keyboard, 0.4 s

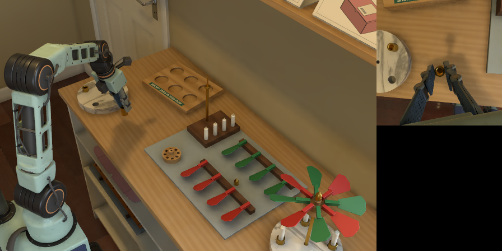R -247 1054 1296, 19 96 23, 79 -1 -62, 23. Base. Camera 2019, -1 67 75, 100 2 0

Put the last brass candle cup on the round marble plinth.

> a73 f8 w58 q7 x23
